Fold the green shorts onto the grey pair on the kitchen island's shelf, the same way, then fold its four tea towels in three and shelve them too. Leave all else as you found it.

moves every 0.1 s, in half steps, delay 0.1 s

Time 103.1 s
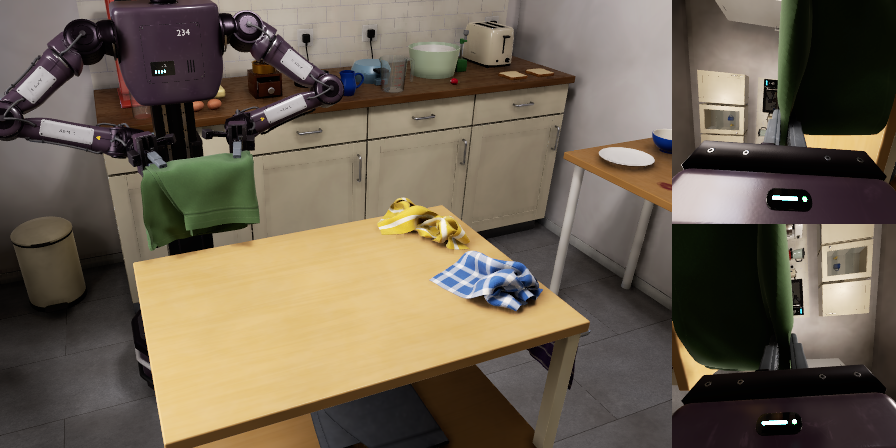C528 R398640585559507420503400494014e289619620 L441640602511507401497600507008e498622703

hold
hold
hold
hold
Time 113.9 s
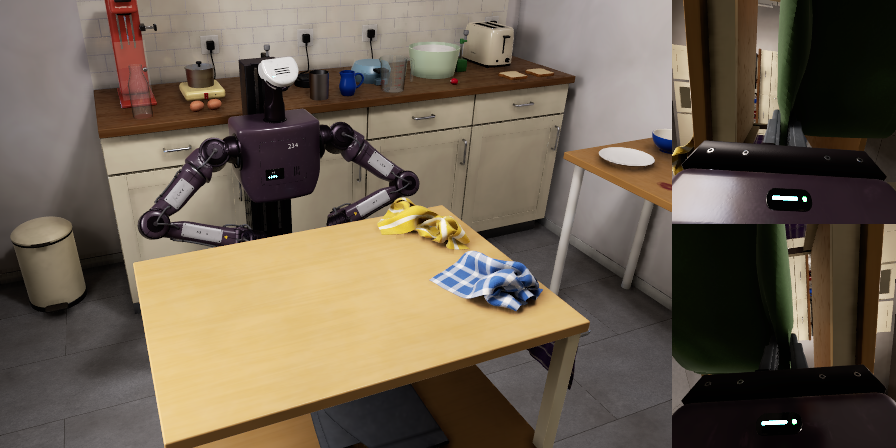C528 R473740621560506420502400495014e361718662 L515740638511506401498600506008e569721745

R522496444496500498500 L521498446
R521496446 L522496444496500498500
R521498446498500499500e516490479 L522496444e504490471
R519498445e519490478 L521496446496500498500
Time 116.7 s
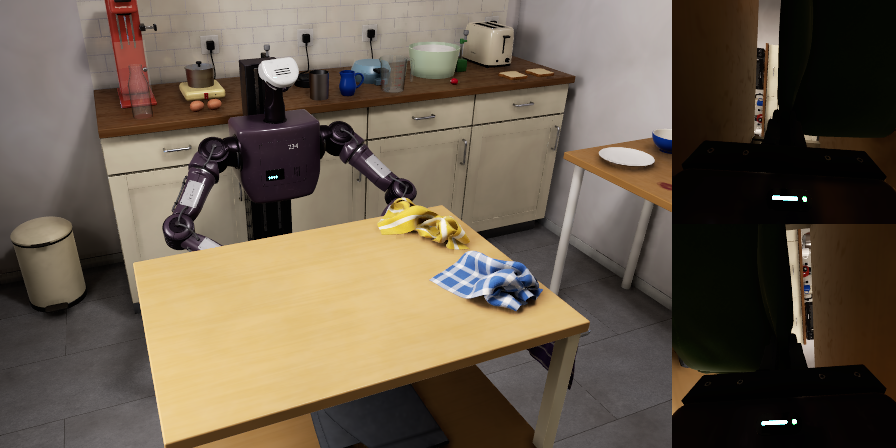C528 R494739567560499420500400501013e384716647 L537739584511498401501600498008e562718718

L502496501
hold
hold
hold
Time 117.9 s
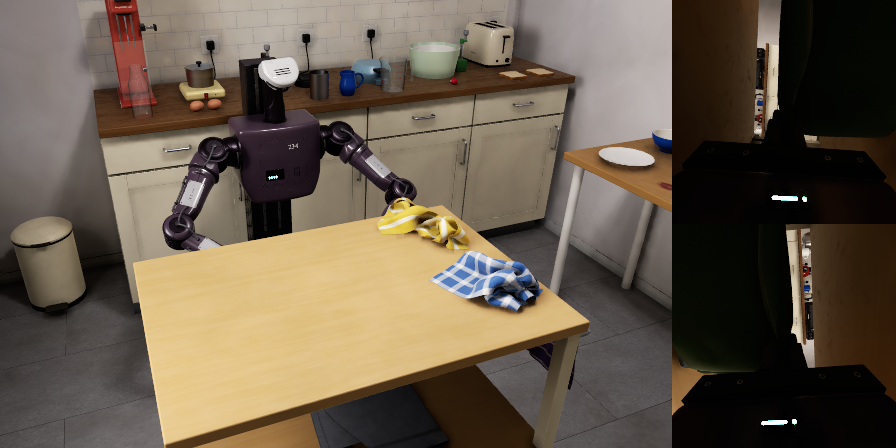C528 R494739567560499420500400501013e384716647 L537739583511498401501600498008e562718718

hold
hold
hold
hold
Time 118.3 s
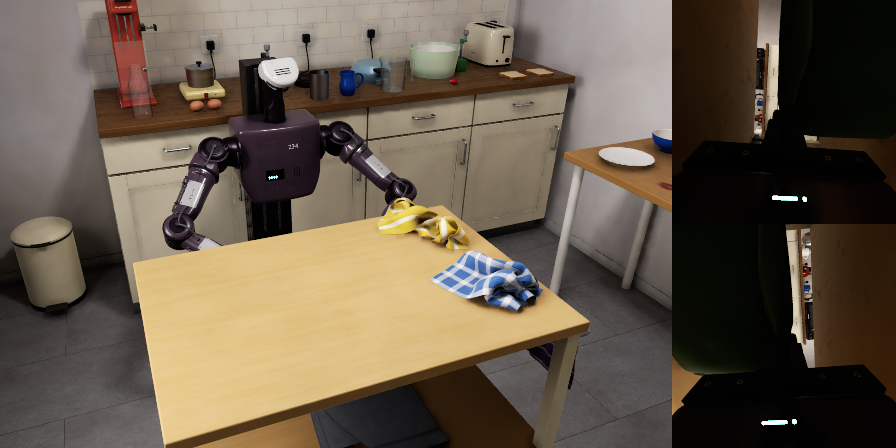C528 R494739567560499420500400501013e384716647 L537739583511498401501600498008e562718718

hold
hold
hold
hold
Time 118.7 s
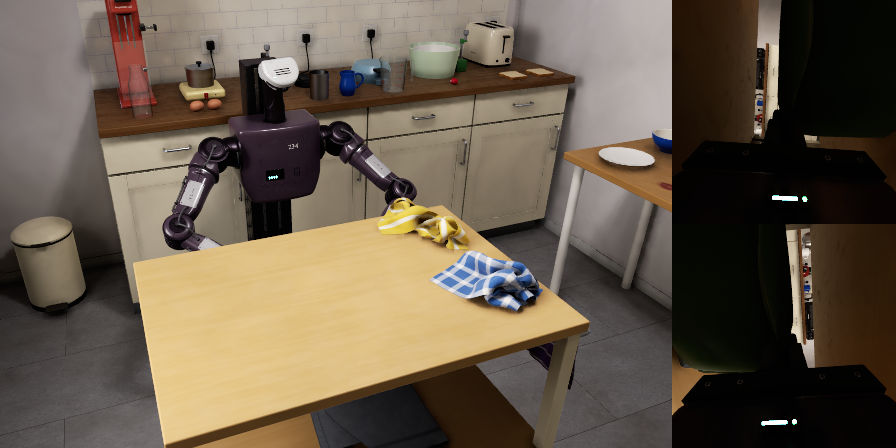C528 R494739567560499420500400501013e384716647 L537739583511498401501600498008e562718718

L499498502e491516507
Le479536517
Le473546521
Le469546521
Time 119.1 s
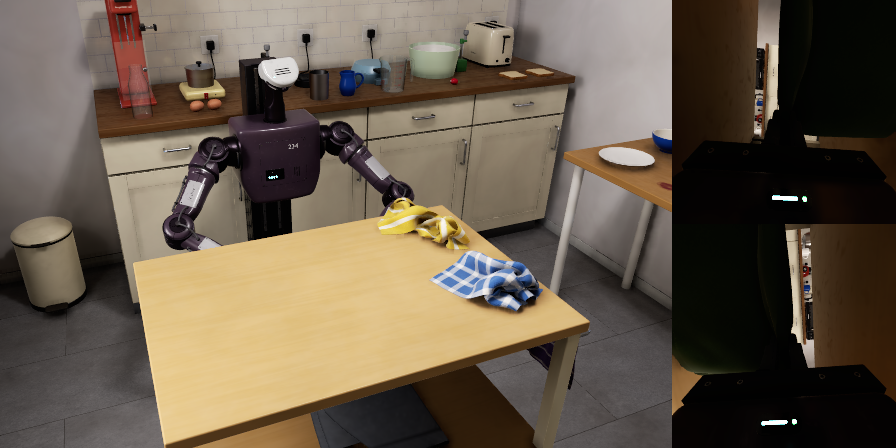C528 R494739567560499420500400501013e384716647 L537739583511499401501600499008e559724721

Le465546520
Le462544518
Le458544517
Le454542515
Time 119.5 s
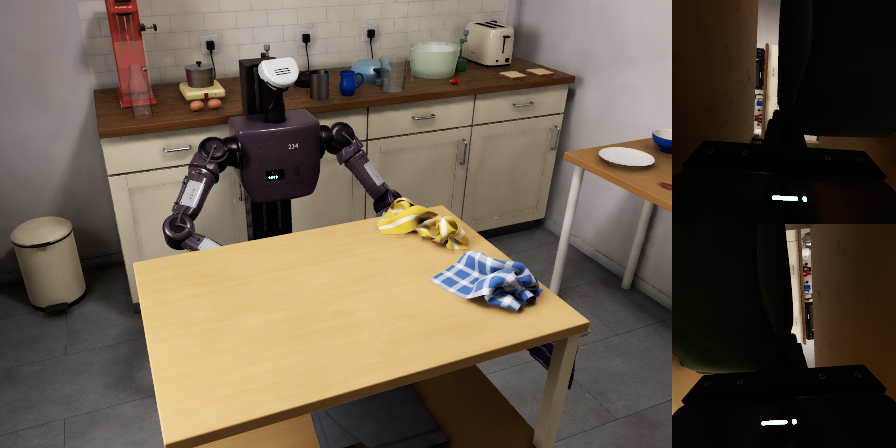C528 R494739567560499420500400501013e384716647 L537739583511499401501600499008e551734725

Le451538513
Le448536510
Le444534508
Le439532504
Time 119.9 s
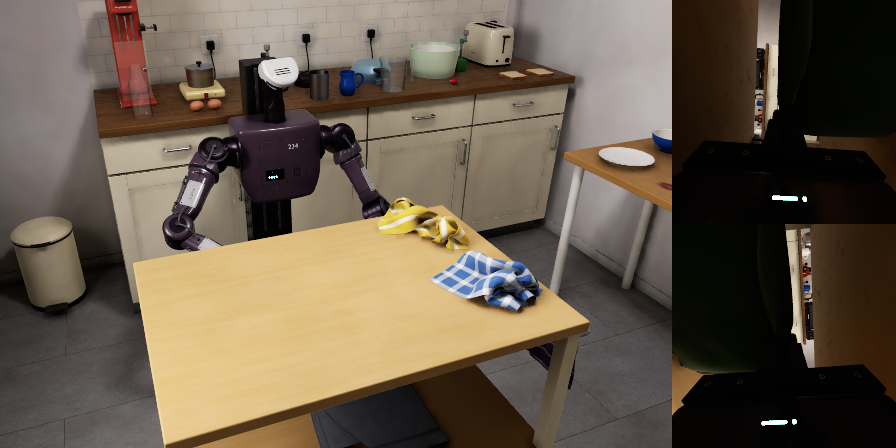C528 R494739567560499420500400501013e384716647 L537739583511498401501600499008e540742728

Le437526503
Le437522499
L501496503e458514497
Le484504497
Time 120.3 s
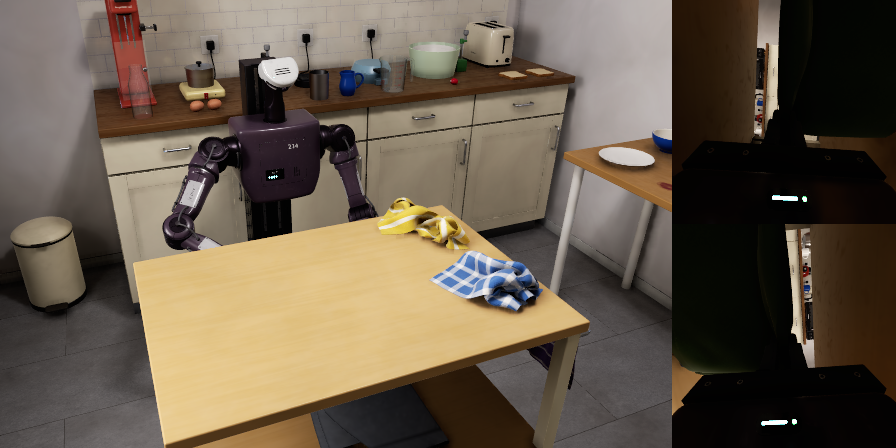C528 R494739567560499420500400501013e384716647 L537739583511498401501600498008e528747729

hold
hold
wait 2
Re503516508
R501498503e504534521
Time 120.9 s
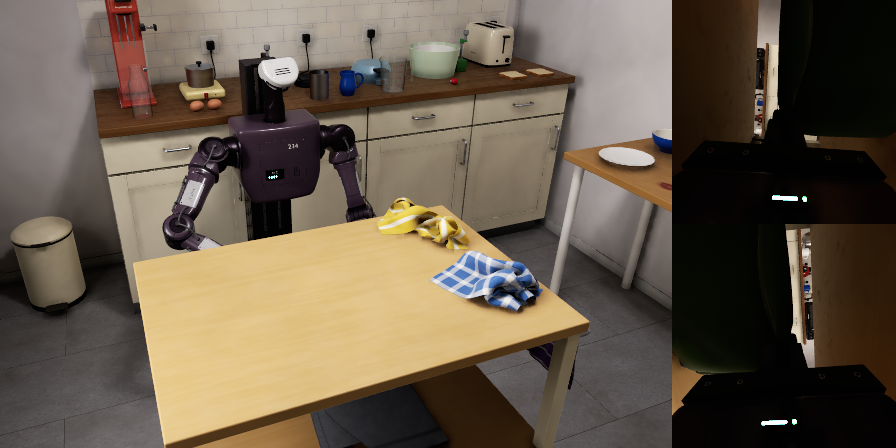C528 R494739567560499420500400501013e384717648 L537739584511498401501600498008e528747729

R501498503498500499500e504544530
R499496502e507546534
Re509546534
Re513544536
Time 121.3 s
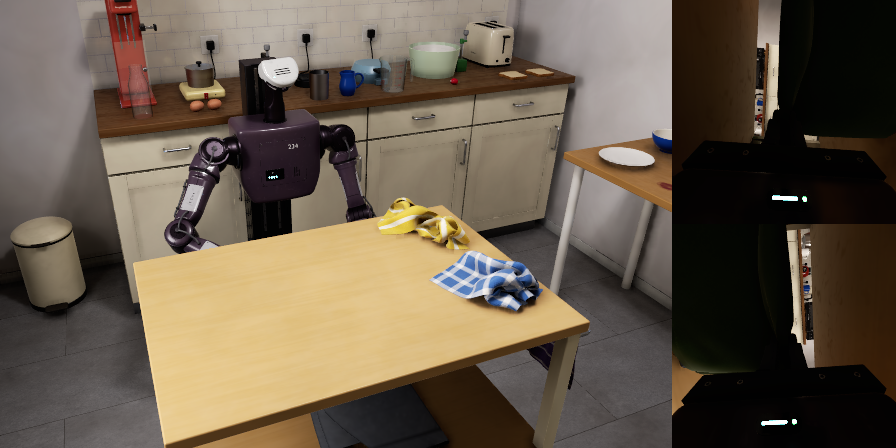C528 R494739567560498420499400502013e385727655 L537739584511498401501600498008e528747729

Re516542538
Re520542539
Re524540541
R501496503e528538541
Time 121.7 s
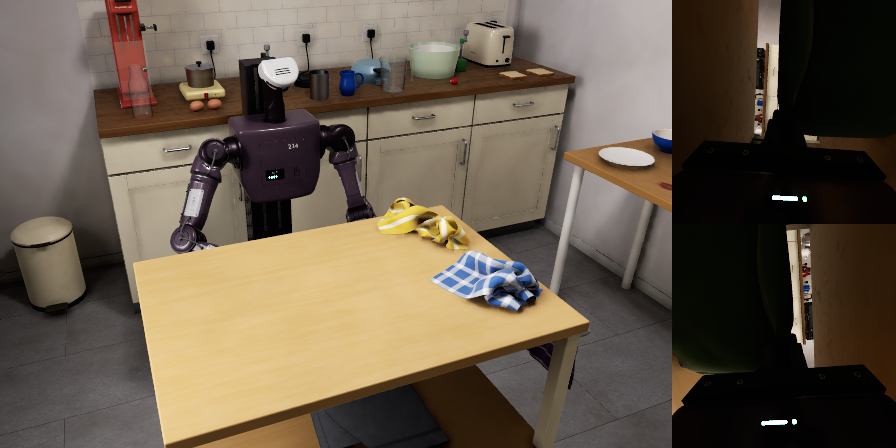C528 R494739567560498420500400502013e389736664 L537739584511498401501600498008e528747729

Re533536540
Re536534542
Re540530544
Re538524538
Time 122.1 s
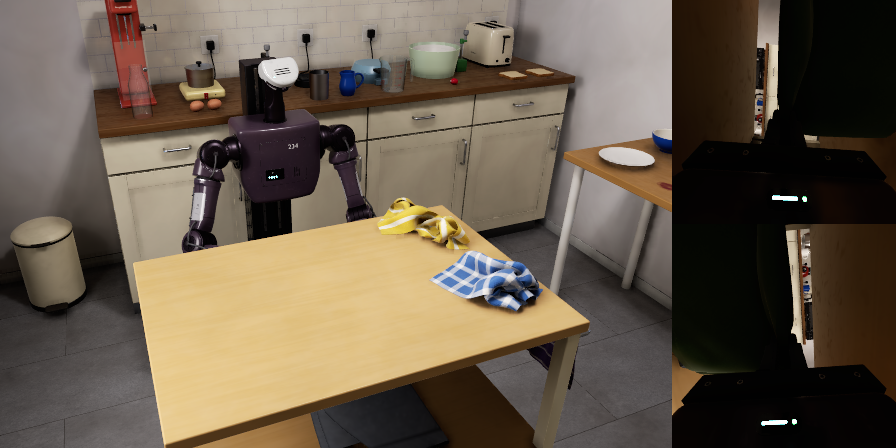C528 R494739567560499420500400502013e396743673 L537739584511498401501600498008e528747729

hold
hold
R497498501
hold
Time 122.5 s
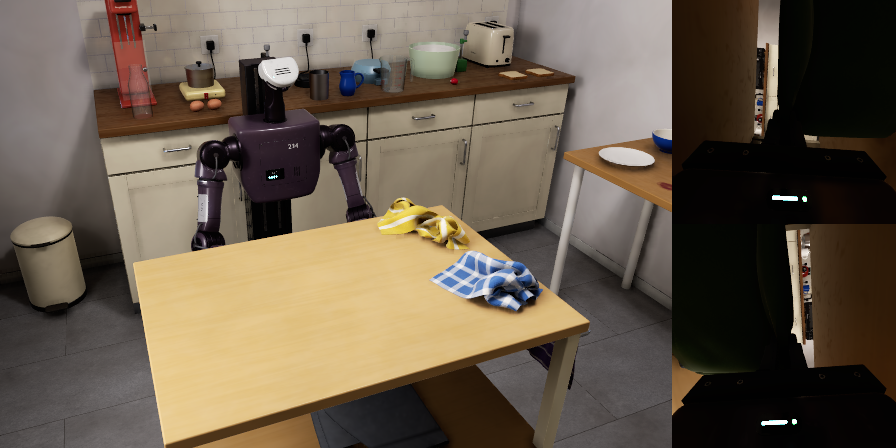C528 R494739567560498420500400502013e398745676 L537739584511498401501600498008e528747729

hold
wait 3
B502500500
B508500500
B518500500
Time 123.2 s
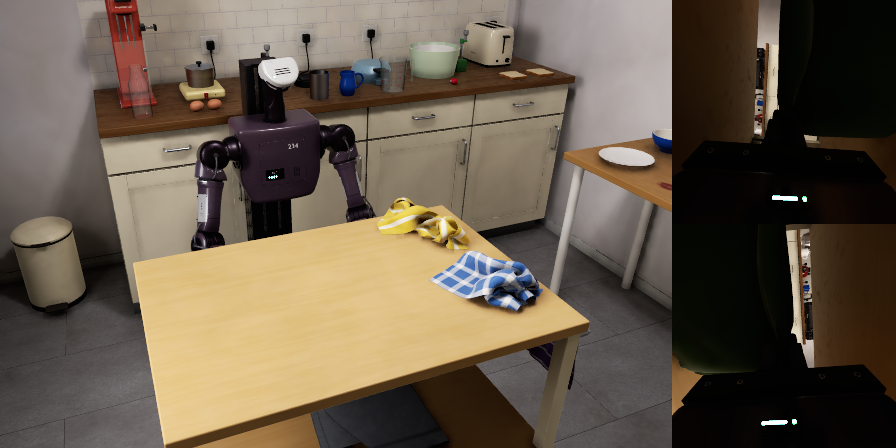C528 R494739566560498420499400502013e399745675 L537739583511498401501600498008e528747727

R501500498 B527500500
B535500500
B541500500
B546499501
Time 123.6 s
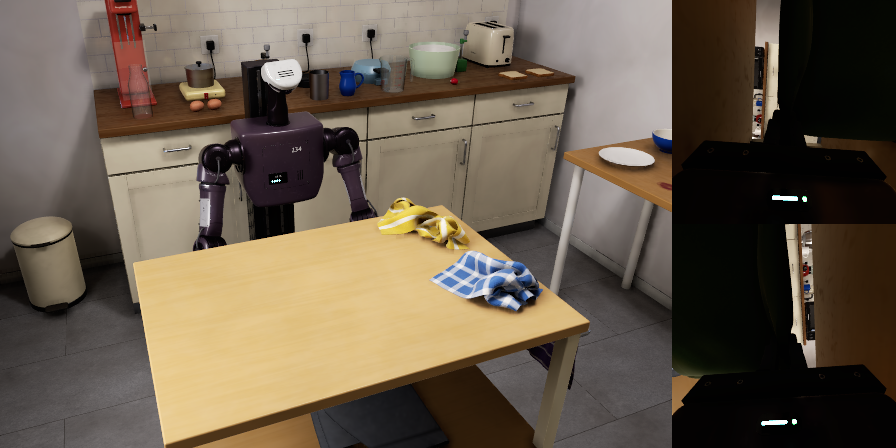C528 R500739552560498420499400502013e404745661 L543739569511498401501600498008e534747713

B550499501
B553500500
B554500500
B553500500
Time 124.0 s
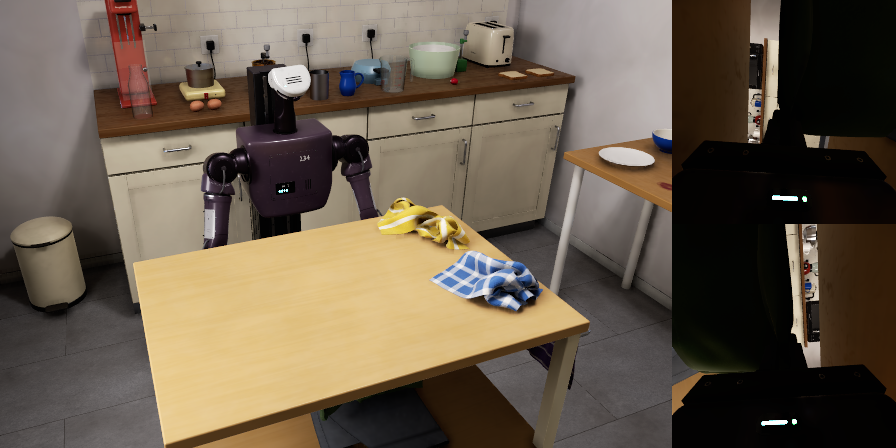C528 R507739533560498420499400501013e412745639 L550739550511498401501600499008e542747692

B551500500
B547500500
B541500501
B534500501
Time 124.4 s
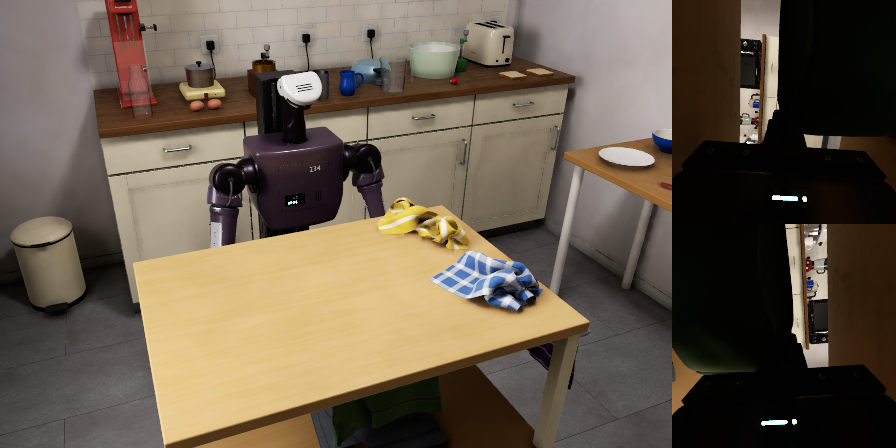C528 R516739511560499420500400501013e420745620 L559739528512499401500600499008e550747673

B526500500
B518500500
B509500500
hold
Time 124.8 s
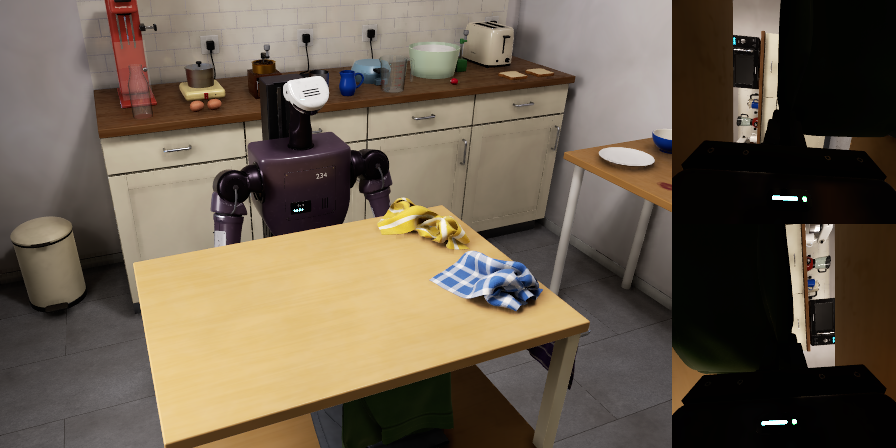C528 R520739503560499420500400501013e423745612 L563739520512499401501600499008e553747665

hold
B500500500
hold
hold
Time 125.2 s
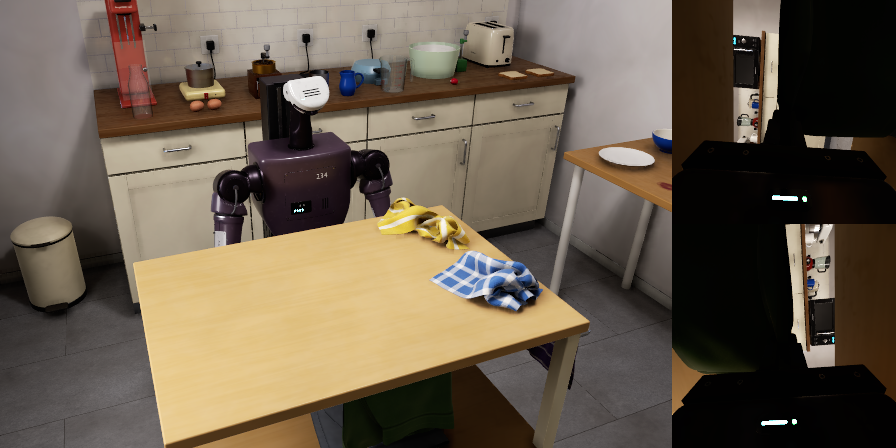C528 R519739503560498420499400502013e423745612 L562739520512498401501600498008e553747665

L499498502
hold
hold
hold
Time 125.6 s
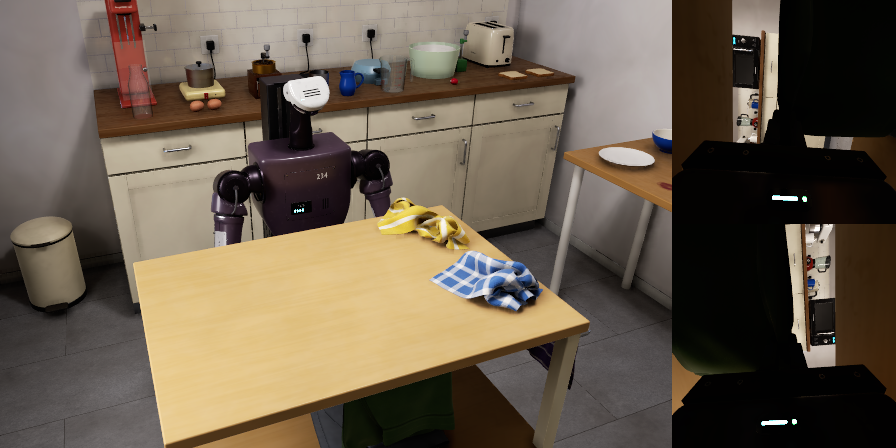C528 R519739503560498420499400502013e423745612 L562739520512498401501600498008e553747665

hold
hold
hold
hold
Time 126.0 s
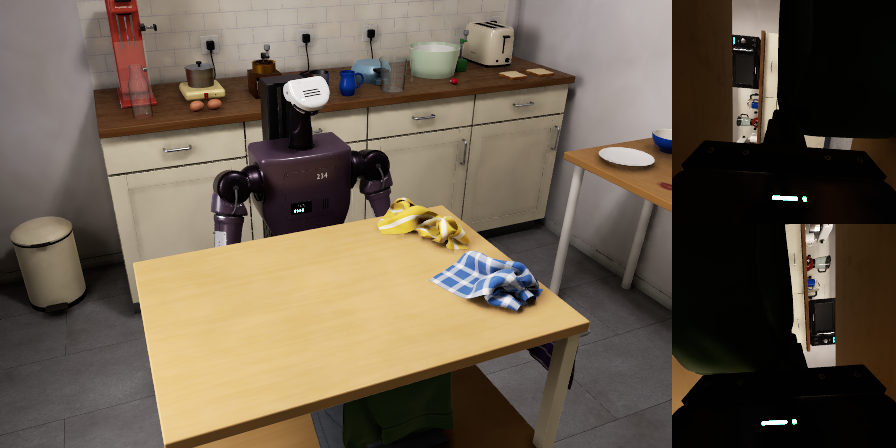C528 R519739503560498420499400502013e423745612 L562739520512498401501600498008e553747665

hold
hold
hold
hold
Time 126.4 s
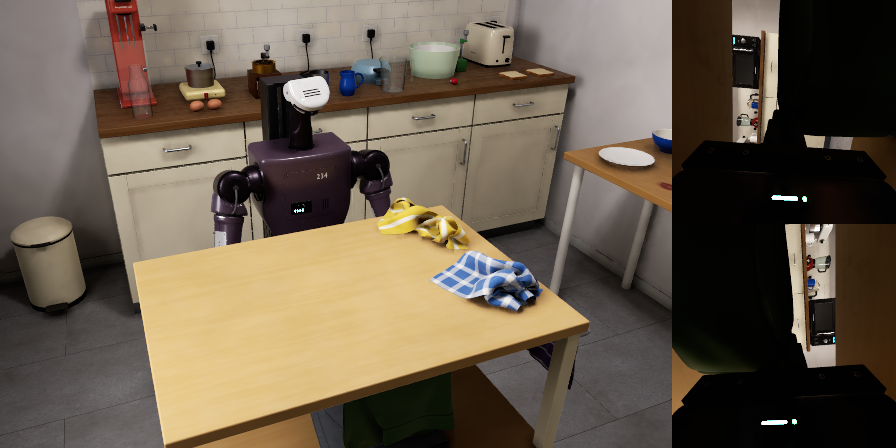C528 R519739503560498420499400502013e423745612 L562739520512498401501600498008e553747665

hold
hold
hold
hold
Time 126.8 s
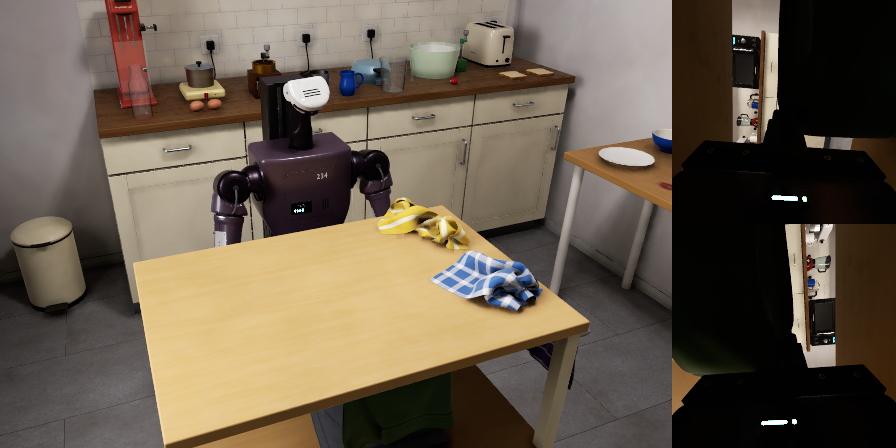C528 R519739503560498420499400502013e423745612 L562739520512498401501600498008e553747665

hold
hold
hold
R497504507502500501500 L497504507502500501500
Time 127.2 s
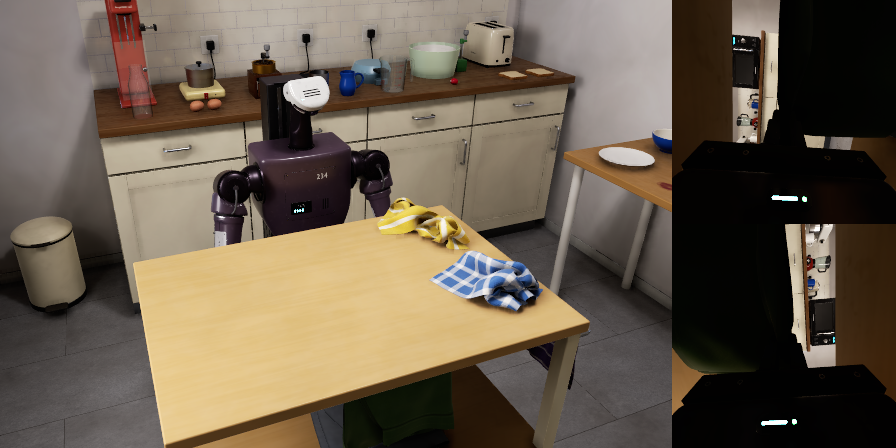C528 R519739503560498420499400502013e423745612 L562739520512498401501600498008e553747665

R494512515506500502500 L494512515506500502500
R490518524509500504500 L490518522509500504500
R486522527512500503500 L488522528511500505500
R486526531512500503500 L486526531509500504500
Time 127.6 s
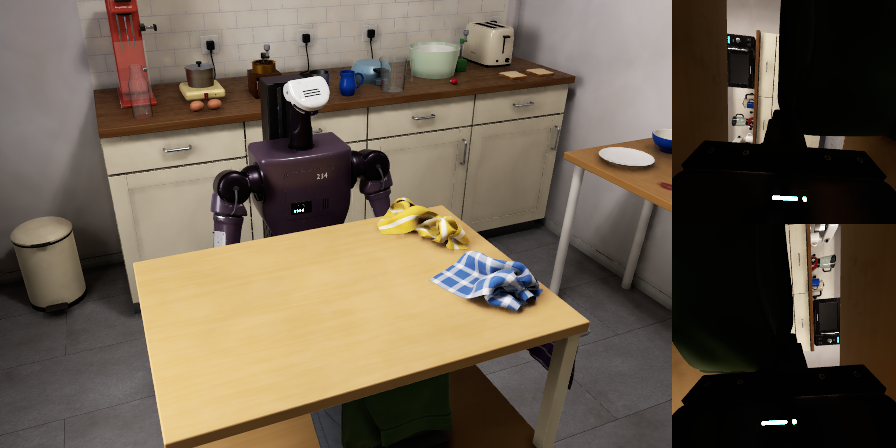C528 R517744507560505420502400495013e420746615 L560743524511506401497600506008e552748669

R486524531511502505500 L486526531509500504500
R486524531511502505500 L487526529509500504500
R486526531509500504500 L487524529509500504500
R487526534509500504500 L488524532510500502500
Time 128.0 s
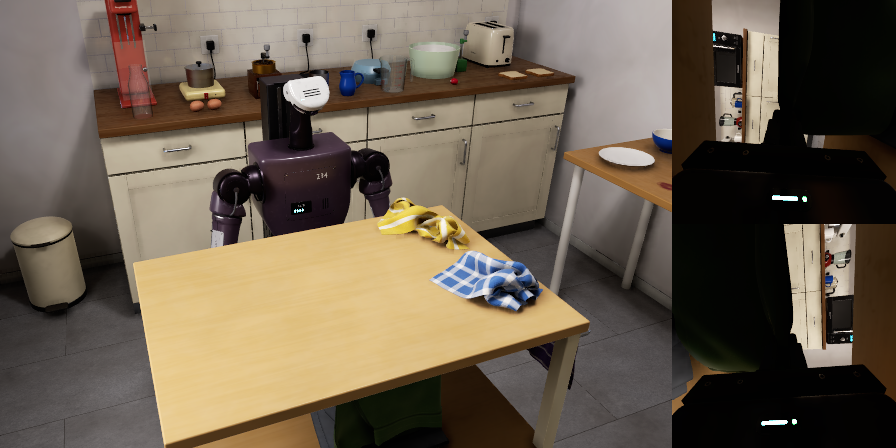C528 R514749514559514420505401487013e416747619 L558750531511514402494599513008e551749675

R487524534510500502500 L488524532510500502500
R487522534510500502500 L489524530507500503500
R488524532509500504500 L487524529507500503500
R488524532507500503500 L486524531507500503500
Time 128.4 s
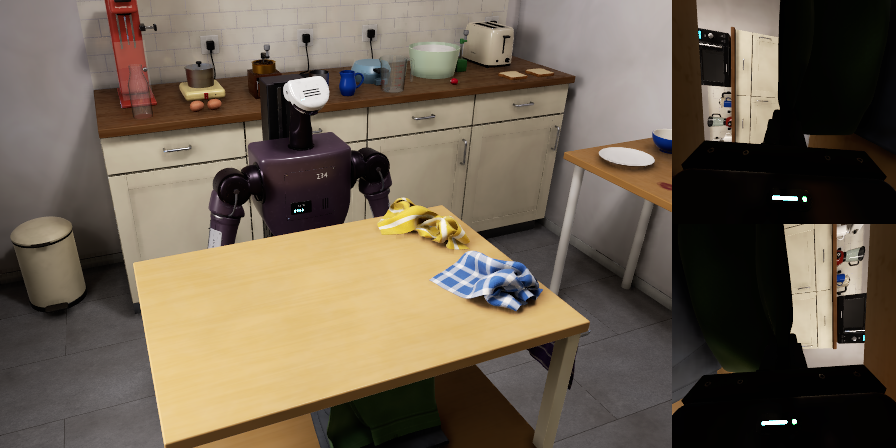C528 R512755521558521422508402479011e412748624 L555755537511520403492598520008e551750681

R486524531507500503494 L489524530509500504500
R489516526506500502494 L491518525507500503500
R492512518506500502494 L495512517504500502500
R495506511 L496506509502500501500
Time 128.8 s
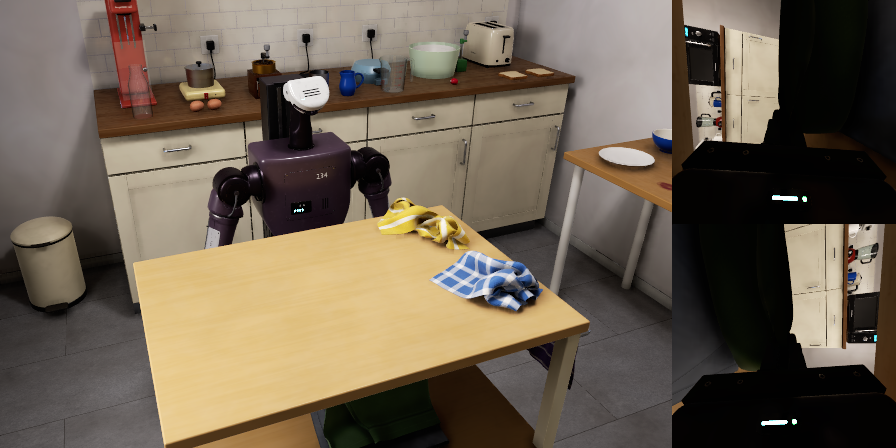C528 R510759526558526423510404475011e409748628 L553759542510525404490597524008e550751686

hold
hold
R500498500
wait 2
R497504507502500501500 L499504508502500501500
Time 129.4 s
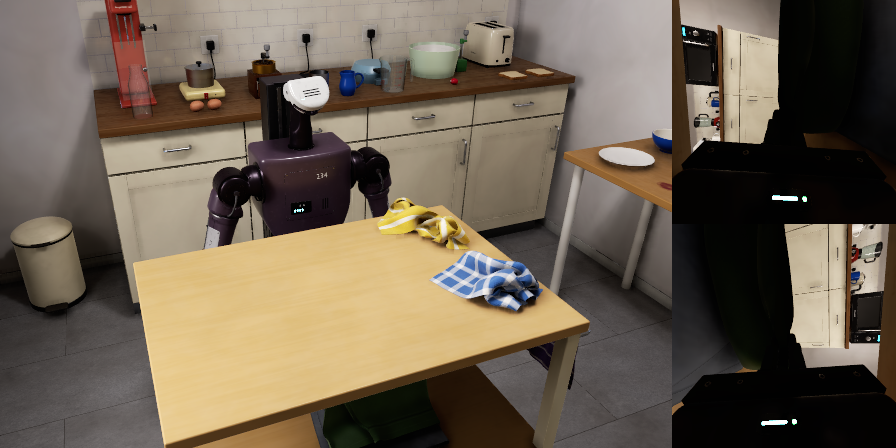C528 R509760527558527423510404474010e409748628 L553760543510526404490596525008e550751686

R494514515504500502500 L496514514506500502500
R490524524507500503500 L493524521507500503500
R489528530510500502500 L491528526510498502500
R488532532510500502500 L489532530510498502500
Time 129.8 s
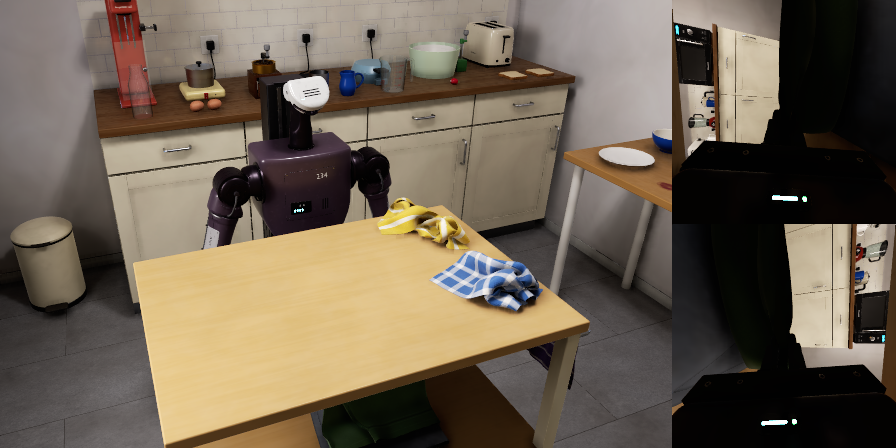C528 R508765532557531424512405470010e407748631 L551765547510531405488595530008e550751689

R488532532509500504500 L490532528509500504500e489502519
R488534532509498504500 L492534529511500505500
R487534529511500505500 L491534526511500505500
R488536528511500505500 L491536525511500505500
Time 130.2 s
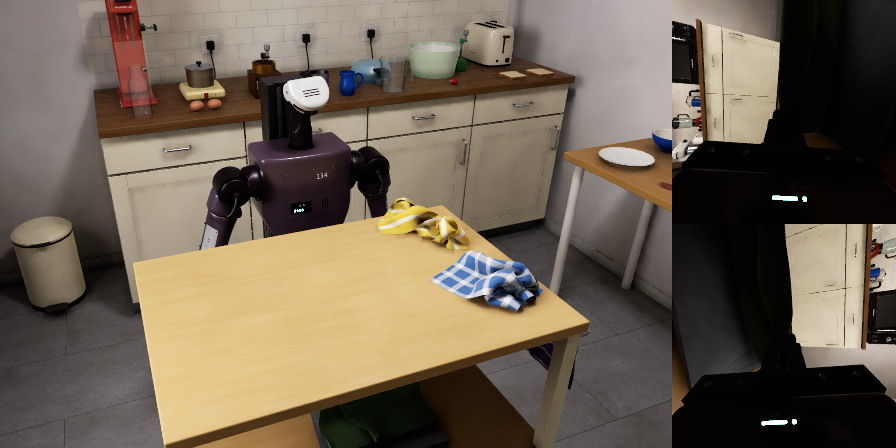C528 R505772537557537427514408464010e404748635 L549772552509538408486592536008e548751694

R491538526509500504500 L491538525512500503500
R490540524509500504500 L492538523512500503500
R490538522511500505500 L493538521509498504500
R492532518509500504500e501502513 L495532517507498503500
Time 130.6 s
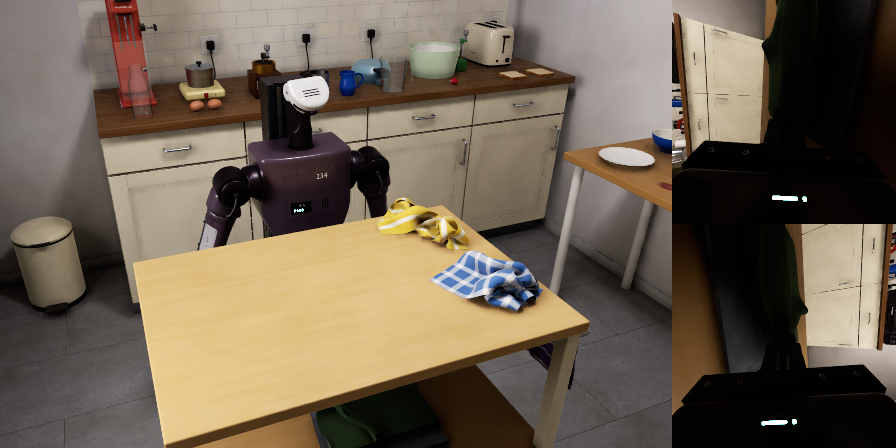C528 R503780543555545430517411457010e402748638 L547780557507545411483589543008e547751697

R494522513506500501500 L497524512507500503500
R497510507 L499512506
R498504504502500501500
hold
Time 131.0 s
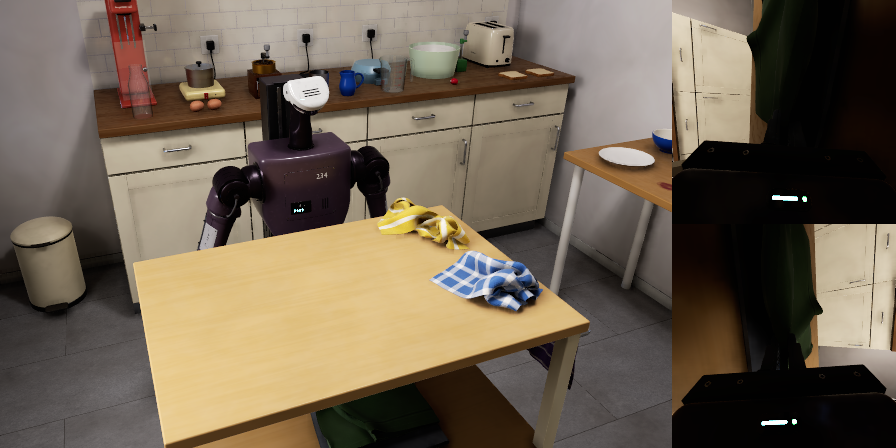C528 R502784545555547431518413454010e402748639 L547784559507548412482587546008e547751697

hold
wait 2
R500496500502500501510 L499496502503500499510
R500492500501500503526 L499494502503500499528
R497490501 L500492500
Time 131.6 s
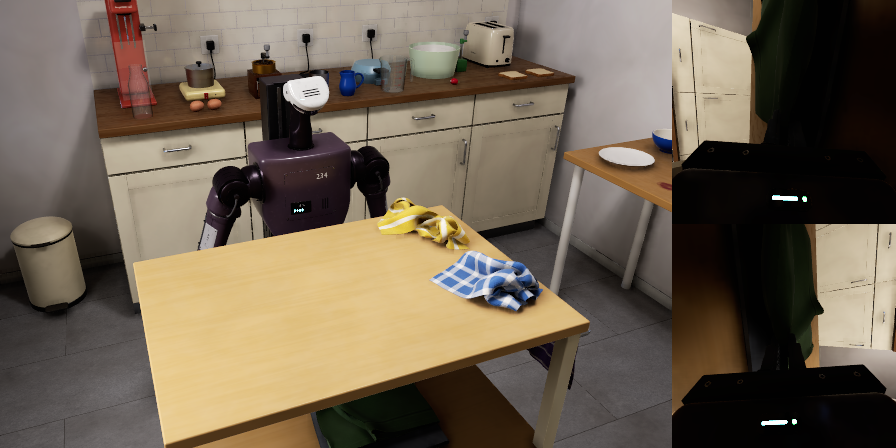C528 R502784545555548432518413453010e403748639 L546784559507549413482586547016e547751697

R499492502 L500492500502500501500
R499494502
hold
hold
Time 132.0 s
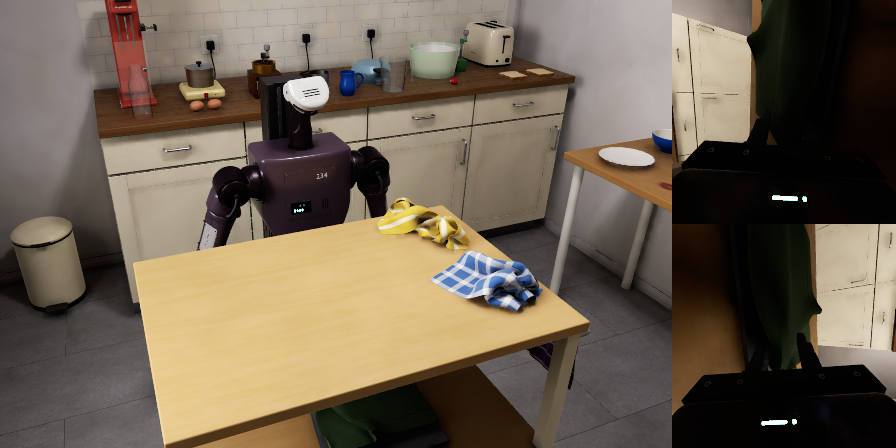C528 R502783545554549432519414453036e402748639 L547783559507550413482586548036e548751697

R499498502 L499498502
R496498514 L494496513
R491498526 L489498526
R484498541 L482496540
R479496552 L479496552e490490548
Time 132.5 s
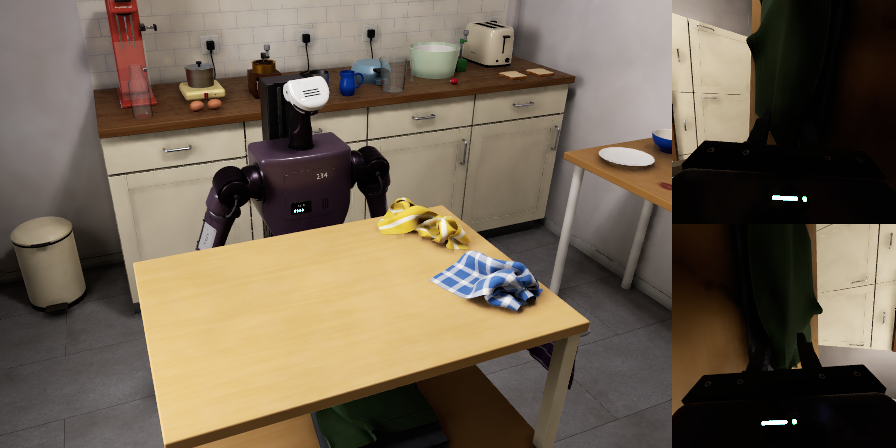C528 R501783549554549432519414453036e399747642 L545783563506550413482586548036e547750702

R480494557 L480494557
R479490554500500500503 L480492557
R480480550 L479482552
R483468545498500499504 L480468546498500499504
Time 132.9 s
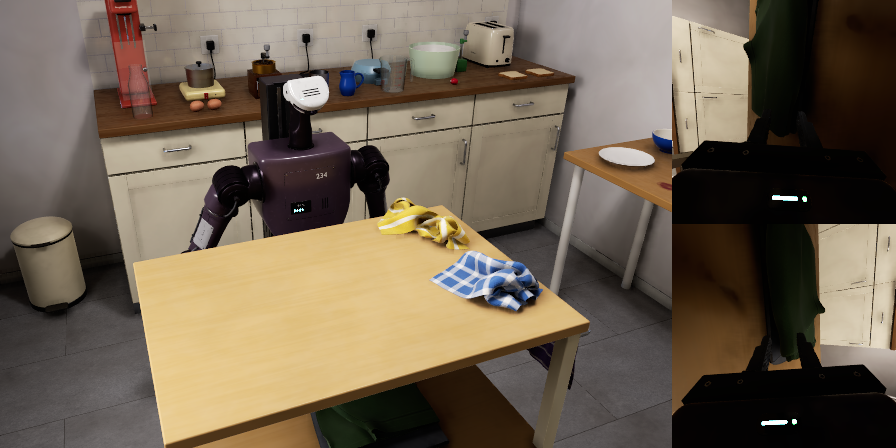C528 R496781561554549432519414453036e392743650 L540781575507550413482586548036e546746714

R486458537 L482458540
R489452530498500499503 L487454536498500499507
R491450526 L488450532
R490450528498500499503 L488450532498500499503
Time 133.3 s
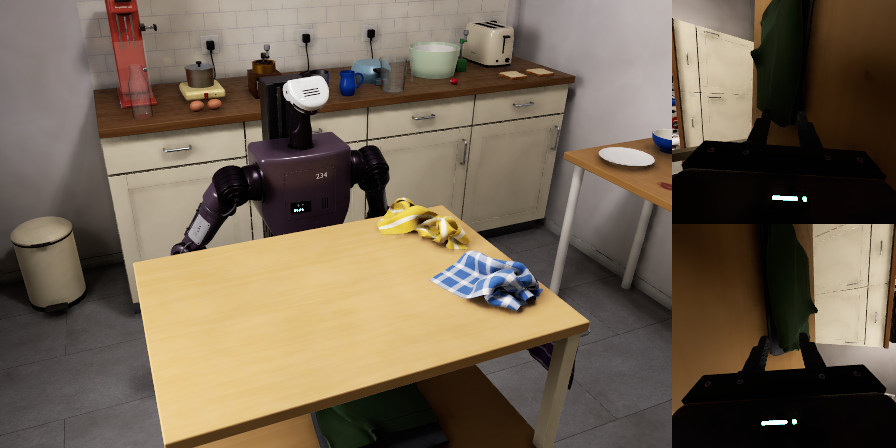C528 R493772569555548431518413454043e386739654 L537772584507548413482587547043e546742722

R490448528 L488448532
R490452524498500499500 L487452529
R494472515 L492470518498500499500e515490511
R498490506 L498490506e543494492
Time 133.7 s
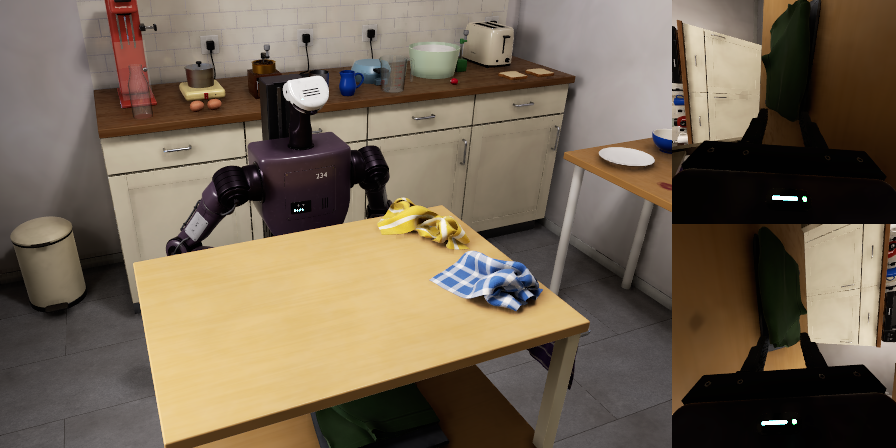C528 R491761574555547431518413455046e383736657 L534762591507548412482587546046e548739727

L500498500e558494482
Le559492480
Le553490479
Re496498489
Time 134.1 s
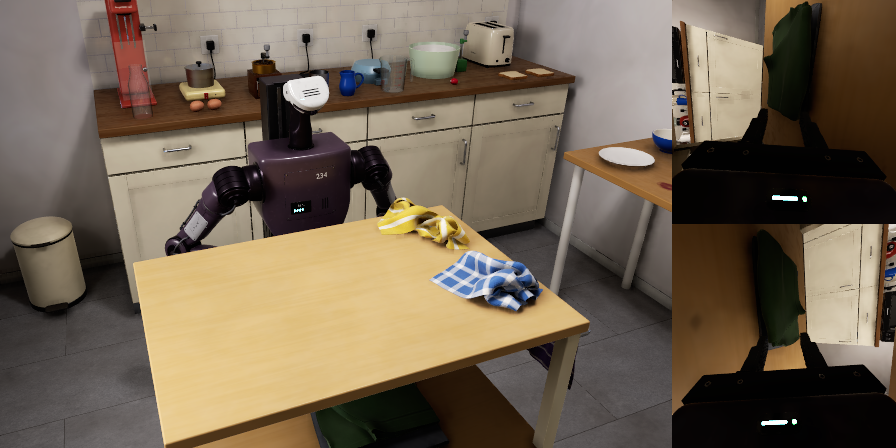C528 R491761575555547431518413455046e383736657 L534761591507547412483587546046e560738723

Re488494473
R499498502500500500503e484492462 L499498502500500500503
R496484509e484490476 L495484511e507494503
R493464521498500499500e483488488 L490464524498500499500e517488505
